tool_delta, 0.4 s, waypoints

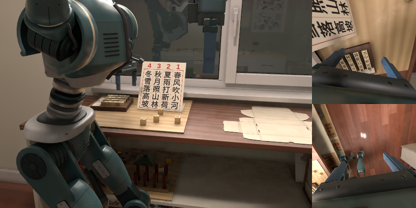R 107 86 591, 0 100 0, -17 0 -99, 110. L -151 335 1459, -1 100 0, -59 0 -81, 110. Base. Camera 478, 0 28 96, 100 0 0

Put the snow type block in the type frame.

R500500500500500500500 L584504476500501500500 B500500500
